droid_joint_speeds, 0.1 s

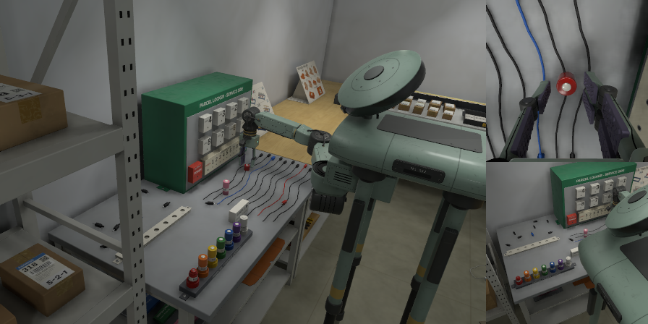R joints 72 97 -88 69 -84 95 -93, 723 -385 41, 0 0 -100, 100 0 0, 45. Torso joints 592. Base. Camera -9 1142 857, 40 -81 -43, -88 -48 8

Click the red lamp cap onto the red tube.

[0.01, -0.03, -0.02, 0.02, -0.02, -0.03, 0.02, 0.84, 0.000, 0.000, 0.000, 0.00]
